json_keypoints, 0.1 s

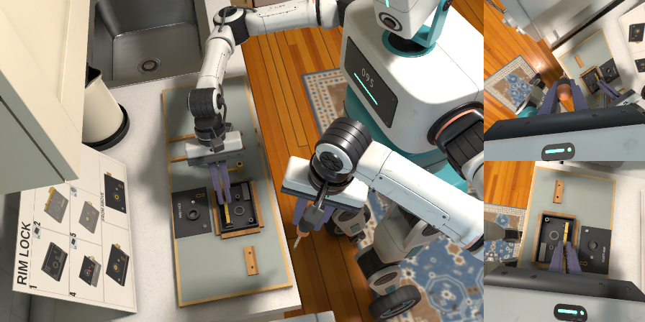R 499 -5 963, 8 40 -91, 98 -19 0, 7. L 383 222 1165, 12 -12 -99, 80 -57 17, 28. Base. Camera 565 574 1932, -12 -56 -82, -94 34 -9
{"right": {"points": [489.5, -53.0, 1072.5, 485.7, -2.8, 962.7, 512.1, -8.0, 962.8]}, "left": {"points": [369.0, 236.7, 1283.2, 402.9, 208.1, 1169.1, 364.1, 235.9, 1160.9]}, "base": [0.0, 0.0, 0.000]}

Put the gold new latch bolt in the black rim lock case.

{"right": {"points": [489.5, -53.0, 1067.0, 489.1, -3.4, 957.3, 508.7, -7.3, 957.3]}, "left": {"points": [368.8, 236.7, 1283.5, 391.4, 216.2, 1167.0, 375.3, 227.7, 1163.6]}, "base": [-0.1, 0.0, 0.000]}
